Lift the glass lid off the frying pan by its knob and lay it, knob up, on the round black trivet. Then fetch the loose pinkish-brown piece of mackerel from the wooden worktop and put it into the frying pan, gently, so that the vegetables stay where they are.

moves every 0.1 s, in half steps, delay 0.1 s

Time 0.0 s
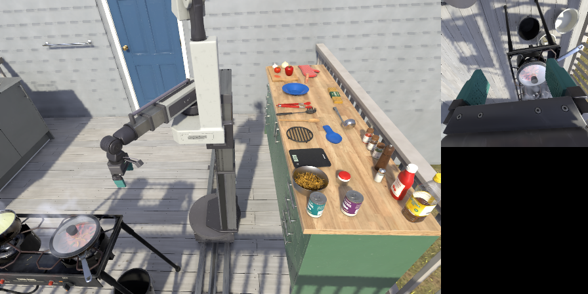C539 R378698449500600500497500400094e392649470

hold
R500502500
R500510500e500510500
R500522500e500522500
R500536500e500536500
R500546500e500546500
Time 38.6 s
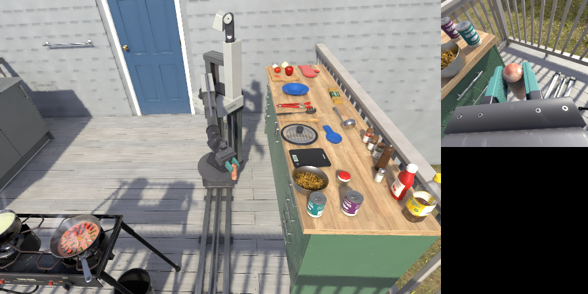C539 R502718473552531420416500445028e474702537

B550550455
B551554453
B550557452
B549560451
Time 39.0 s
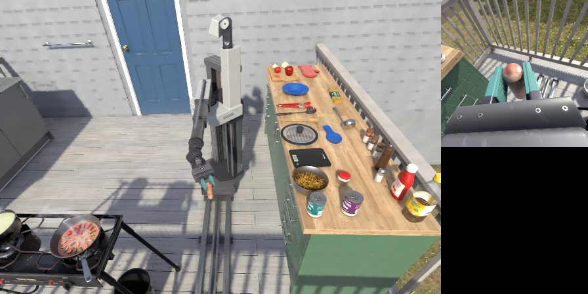C539 R470718442541531415410500456028e451702509

B547562451
B545563452
B542564452
B539565452
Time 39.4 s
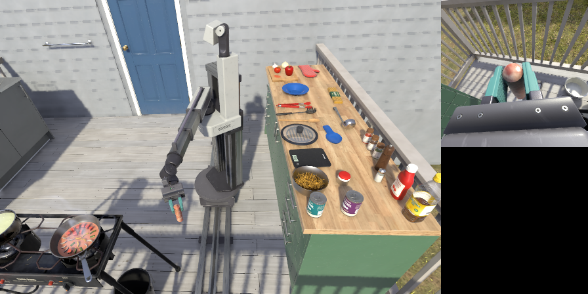C539 R436718412529531410405500469028e426702481

B536564453
B533563455
B529560458
B525558460
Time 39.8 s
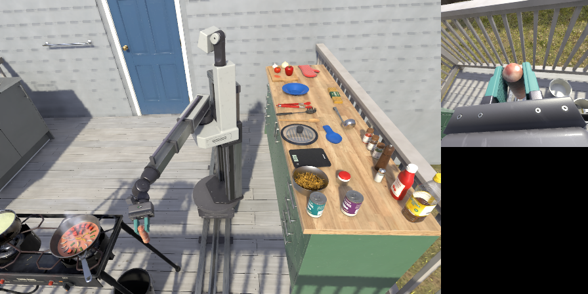C539 R403718388517531407402500482028e403702458

B522555462
B519551465
B516546468
B512540472
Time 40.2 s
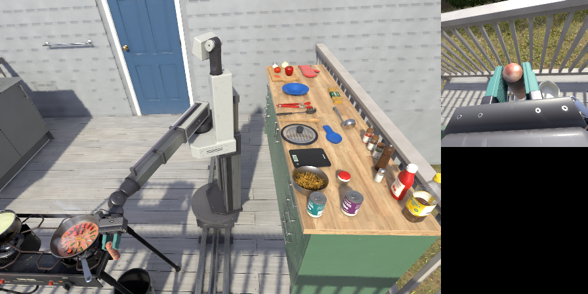C539 R377718372507531405400500493028e384702441

B510535475
B508529480
B506524484
B504517489
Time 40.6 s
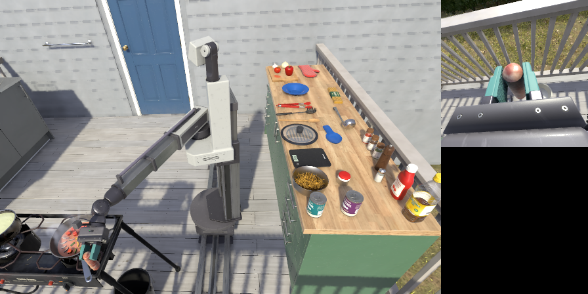C539 R361718363500531405400500500028e373702432

B503511493
hold
hold
hold
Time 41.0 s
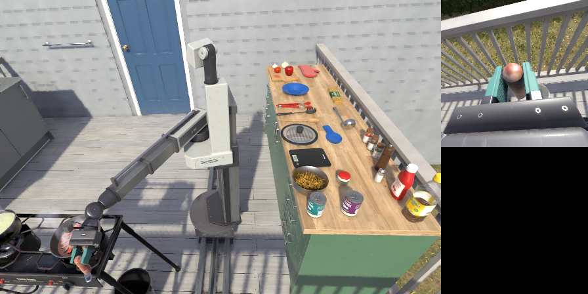C539 R355718360497531405400500503028e369702429

R485518519511488499500
R471538536524478500500
R459548549531470501500
R460550550531468504500
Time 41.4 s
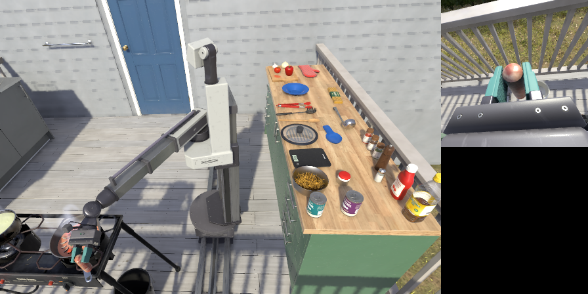C539 R353720364503537407400500497028e365702430

R460550550533466505500
R460548550533468508500
R459548552533468508500
R460546553532468510500
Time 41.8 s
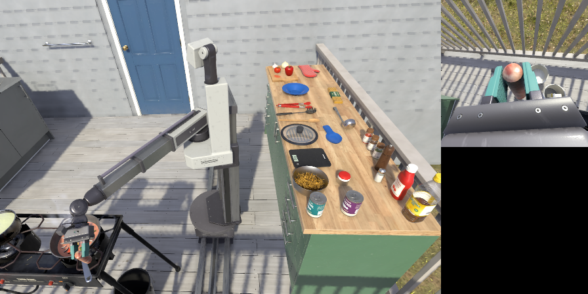C539 R346729373520555419403500476028e351702433

R458544553533466511500
R458542553532466512500
R456540552530468514500
R458536553528468517500
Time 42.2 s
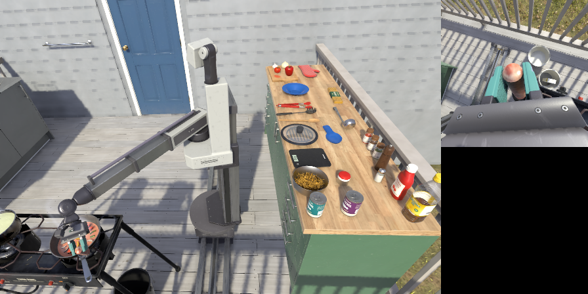C539 R339737383530571437410500457028e339702433

R456534555529468518500
R455532553528468520500
R453530552527468521500
R453526552525468523500
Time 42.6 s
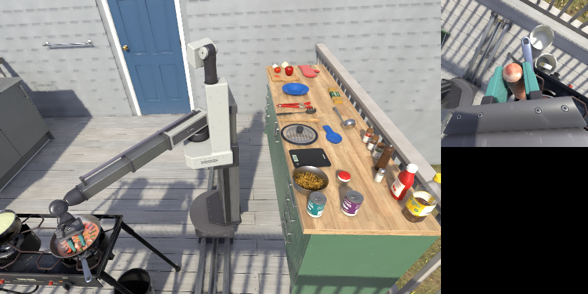C539 R330743393533584457420500439028e331702432

R453524552525466523500
R453522552524468524500
R453518552523468526500
R452516554520468526500
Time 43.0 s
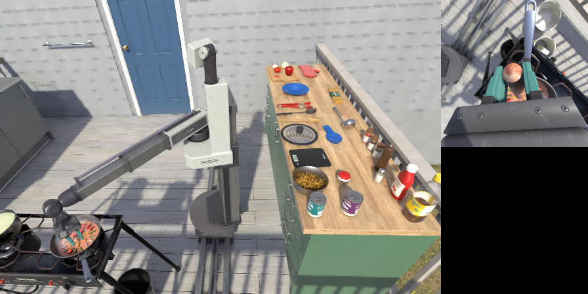C539 R322748402527594477435500424028e326702432

R450512552518466527500
R449510551517466529500
R450508549516468530500
R450504549514468532500
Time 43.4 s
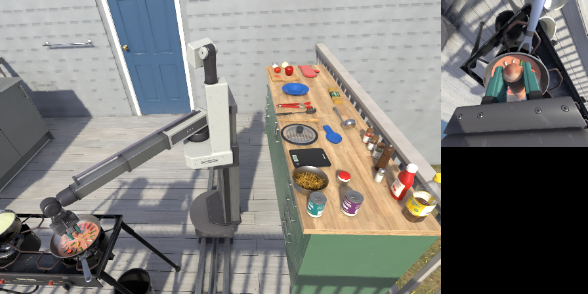C539 R313750412513599493452500412028e323702434

R449502548512468532500
R449498548512468532500
R449496548509468532500
R451494545509468532500
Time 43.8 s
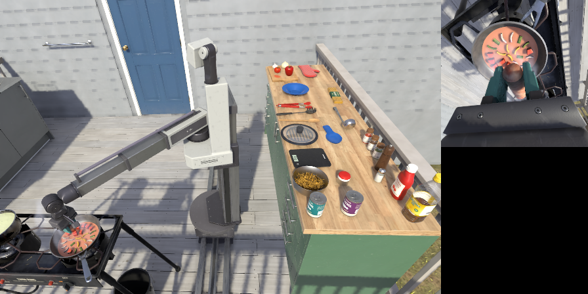C539 R303751421495600502470500404028e323702439

R460492539507472528500
R469492529504480522500
R481494515
R492496506500496506500
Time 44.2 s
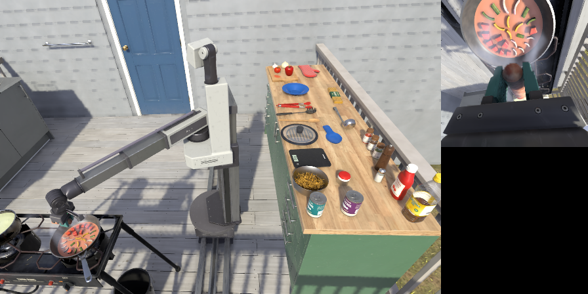C539 R296750429477597504488501401028e325702445

hold
hold
hold
R500506500e501508501
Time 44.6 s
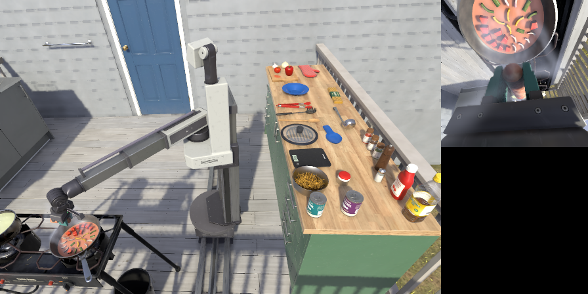C539 R294749429474597503489500401028e325702446

R500518500e501518501
R500532500e501532501
R500546500e500542500
R500556500e499550501
